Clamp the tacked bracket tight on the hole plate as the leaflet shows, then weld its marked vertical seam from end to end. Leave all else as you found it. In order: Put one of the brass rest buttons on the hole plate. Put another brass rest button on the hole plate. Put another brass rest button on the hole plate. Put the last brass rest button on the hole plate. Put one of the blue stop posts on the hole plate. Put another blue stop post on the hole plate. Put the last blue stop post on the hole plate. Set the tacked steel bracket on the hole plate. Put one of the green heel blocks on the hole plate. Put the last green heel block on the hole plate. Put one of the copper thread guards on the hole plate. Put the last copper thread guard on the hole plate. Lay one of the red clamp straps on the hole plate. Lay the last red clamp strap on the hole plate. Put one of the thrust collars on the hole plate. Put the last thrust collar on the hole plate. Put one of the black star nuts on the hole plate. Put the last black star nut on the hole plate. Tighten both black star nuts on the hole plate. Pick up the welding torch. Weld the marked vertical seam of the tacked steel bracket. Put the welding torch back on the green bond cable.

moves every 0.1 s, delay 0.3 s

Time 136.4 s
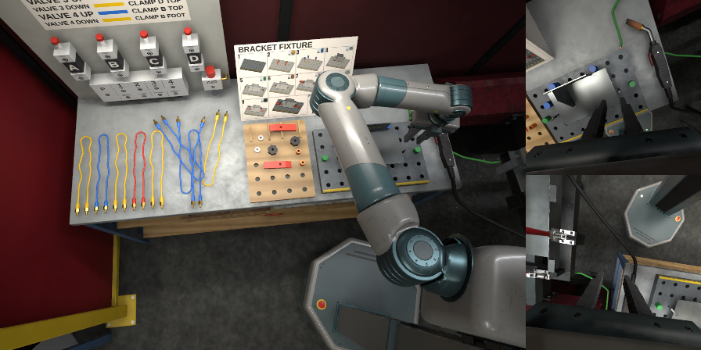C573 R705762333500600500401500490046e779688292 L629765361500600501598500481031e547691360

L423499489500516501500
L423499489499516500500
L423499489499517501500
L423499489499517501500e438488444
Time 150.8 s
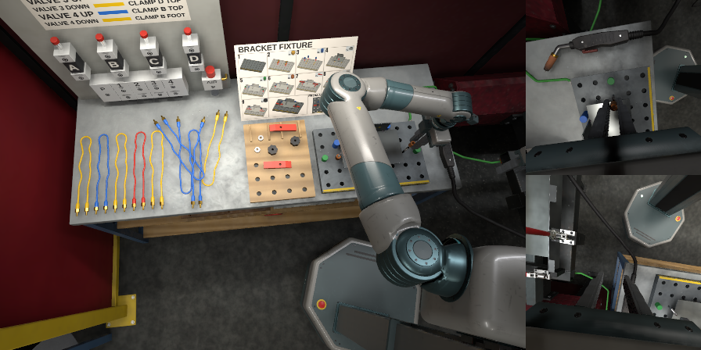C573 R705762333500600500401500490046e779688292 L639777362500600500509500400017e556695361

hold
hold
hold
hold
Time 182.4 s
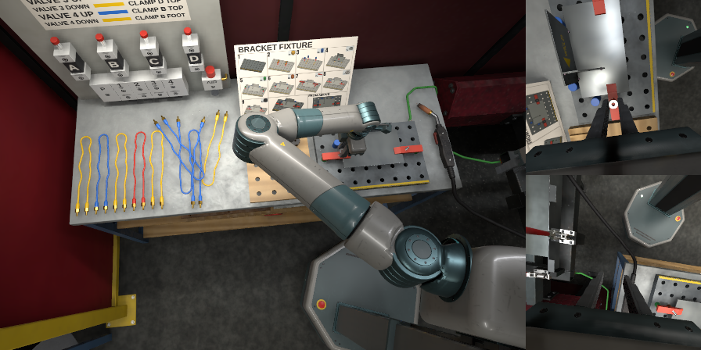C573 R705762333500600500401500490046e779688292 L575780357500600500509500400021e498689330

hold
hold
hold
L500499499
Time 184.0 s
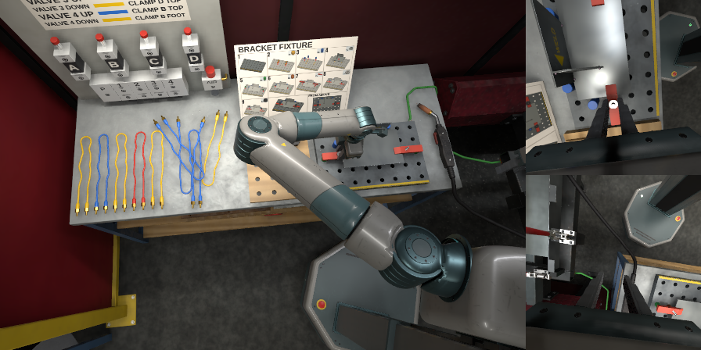C573 R705762333500600500401500490046e779688292 L575787356500600500509500400021e499692330

L501500499500500500515
L501500499500500500511
hold
hold
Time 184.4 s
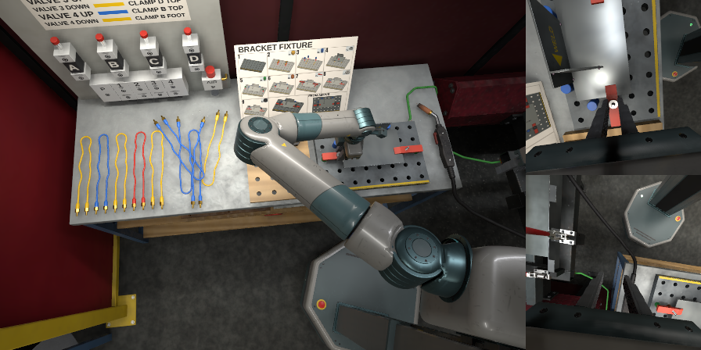C573 R705762333500600500401500490046e779688292 L575788356500600500509500400023e499692330

L500497499
L500489499
L499481499
L495476500
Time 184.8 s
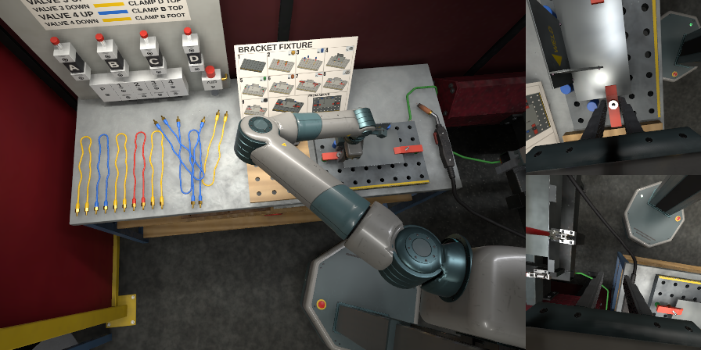C573 R705762333500600500401500490046e779688292 L575788356500600500509500400032e499692330

L487477500
L471481502
L455485504e473483469
L441489506
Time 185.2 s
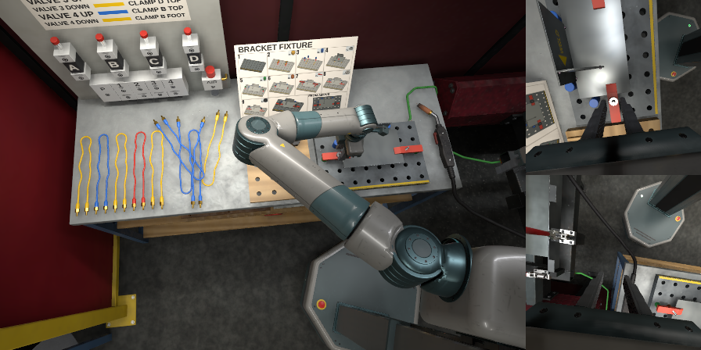C573 R705762333500600500401500490046e779688292 L574783357500600500509500400032e498691329

L433492507500500500503
L430495507
L429497507
L429498507
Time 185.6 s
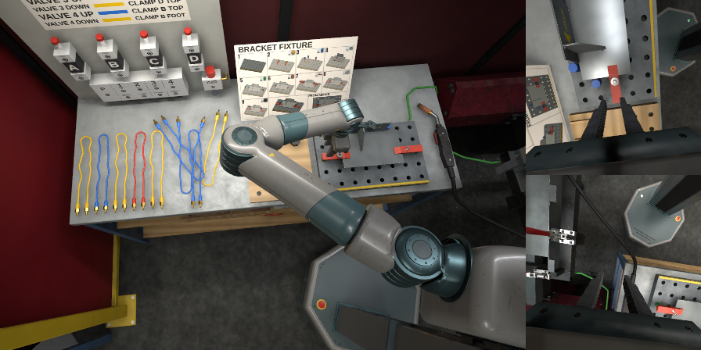C573 R705762333500600500401500490046e779688292 L561779358501600500509500400032e491686321

L429499507
L428500507
L429502507
L431506507
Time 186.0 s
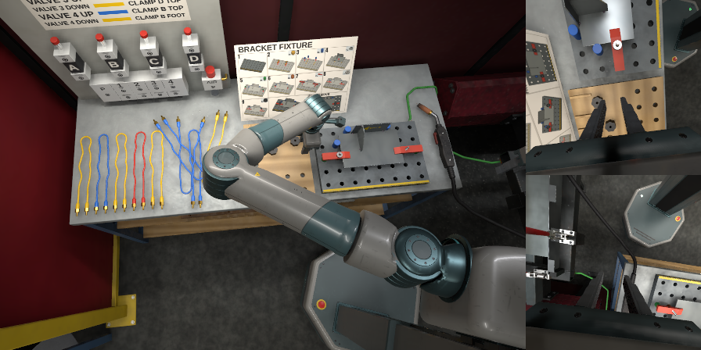C573 R705762333500600500401500490046e779688292 L538778361501600500509500400035e482683306

L435511506
L444516505
L454521504
L468525503
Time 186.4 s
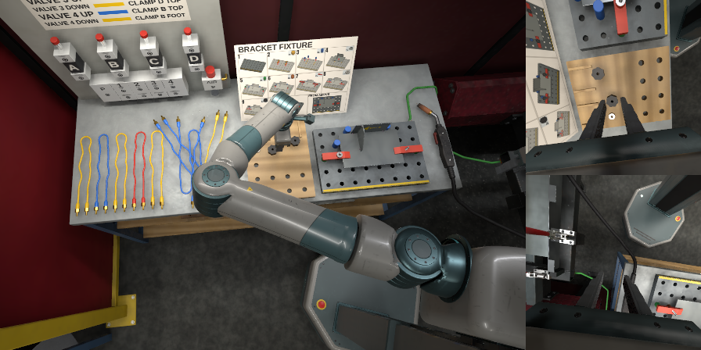C573 R705762333500600500401500490046e779688292 L516779364501600500509500400035e477681296

L480526501
L490522500
L496516500
L499509499
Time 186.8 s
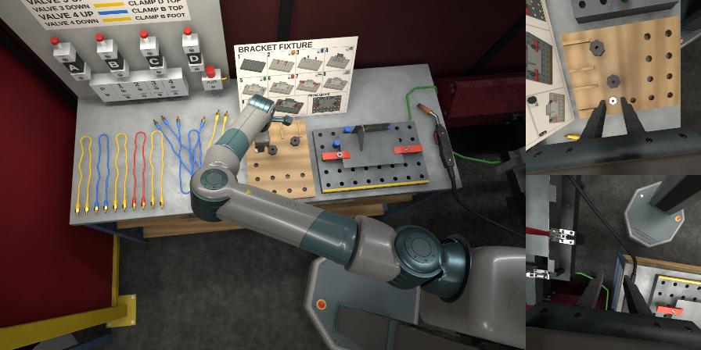C573 R705762333500600500401500490046e779688292 L501788366501600499509499400035e476681294

hold
hold
hold
L501499499
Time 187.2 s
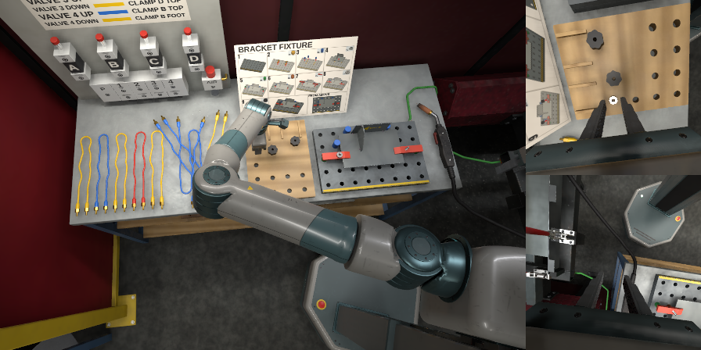C573 R705762333500600500401500490046e779688292 L500792366500600500509500400035e477682295

hold
hold
hold
hold
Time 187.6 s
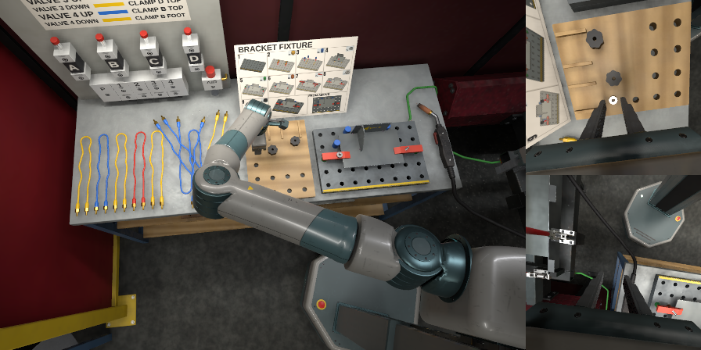C573 R705762333500600500401500490046e779688292 L500792366500600500509500400035e477682295

L501498499
hold
hold
L501506499
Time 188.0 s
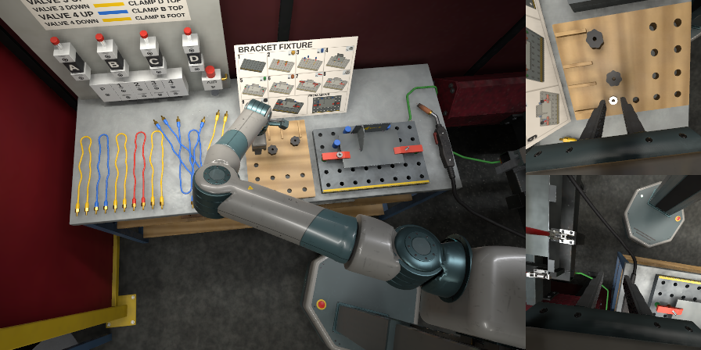C573 R705762333500600500401500490046e779688292 L500792366500600500509500400035e477682295

L500513499
L500518499
L500517499
L501511499
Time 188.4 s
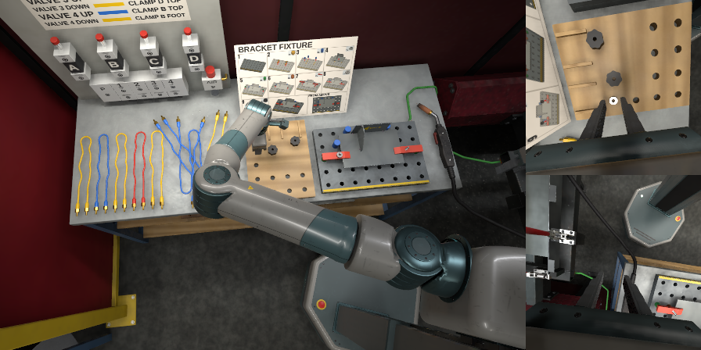C573 R705762333500600500401500490046e779688292 L500793366500600500509500400035e477683295

L501505499
hold
L501499498500500500466
hold
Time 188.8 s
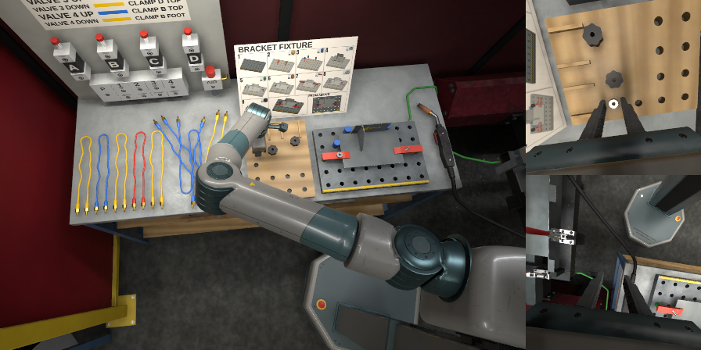C573 R705762333500600500401500490046e779688292 L500798366500600500509500400035e478684298

hold
hold
L500496499
L501485499
